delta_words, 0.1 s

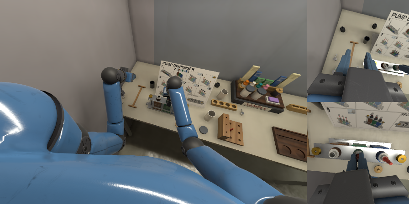R 110 678 458, 1 96 27, 100 0 -5, 8. L -141 531 515, 19 71 68, 96 0 -27, 38. Base. Head 18 58. Camera 1653, 0 85 53, 100 0 0

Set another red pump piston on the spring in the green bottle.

R right 0 open 16 L right 0 B500500500 E499500
